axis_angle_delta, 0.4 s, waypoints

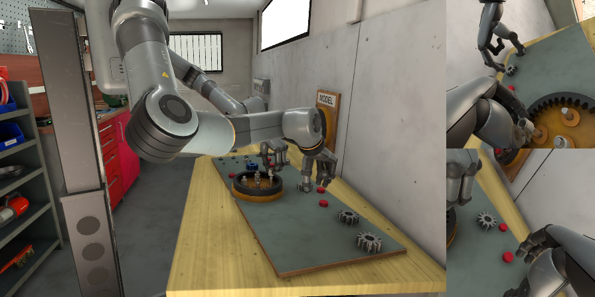R 489 -322 957, 0 0 -100, 97 26 0, 53, tips 17 12 124, 27 82 125, 6 82 125, -13 40 66. L 463 -145 947, 0 0 -100, -35 94 0, 9, tips 17 -32 123, 25 -60 124, 6 -55 124, -14 -42 57. Base. Camera -19 -846 1278, 38 88 -29, 92 -40 -2

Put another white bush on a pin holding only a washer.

right position: 0.0 0.0 0.0; rotation: 0.46 -0.23 0.86 0.1; gripper: 5.3; thumb: 0.0 0.0 0.0; index: 0.0 0.0 0.0; ring: 0.0 0.0 -0.1
left position: 0.0 0.2 -0.4; rotation: -0.30 -0.04 0.95 0.1; gripper: 0.0; thumb: 0.2 -1.7 -0.6; index: -0.1 1.0 -0.3; middle: 0.0 0.7 -0.4; ring: 0.0 0.1 0.0
base: 0.0 0.0 0.0
